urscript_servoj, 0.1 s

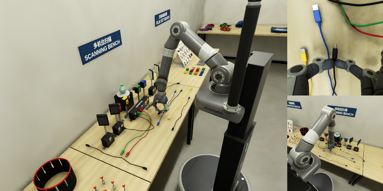R joints 5 50 12 120 -27 12 19, 490 80 32, 2 10 -100, 100 9 2, 0, tips 0 -14 158, 30 118 163, 0 9 160, -30 120 161. Torso joints 877. Base. Camera -272 1027 956, 60 -60 -52, -74 -67 -8
servoj([0.0787, 0.8725, 0.2177, 2.1004, -0.4694, 0.2013, 0.3297])
rq_move(255)
set_thumb([0.000, -0.014, 0.158])
set_index([0.030, 0.118, 0.163])
set_middle([0.000, 0.009, 0.160])
set_ring([-0.030, 0.120, 0.161])
set_torso([0.877])
set_base([0.000, 0.000, 0.0000])

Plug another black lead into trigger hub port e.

servoj([-0.0247, 0.8128, 0.1797, 2.1842, -0.3184, 0.1374, 0.5283])
set_thumb([0.000, -0.012, 0.157])
set_index([0.030, 0.117, 0.163])
set_middle([0.000, 0.005, 0.158])
set_ring([-0.030, 0.118, 0.162])
set_base([0.000, 0.000, 0.0001])
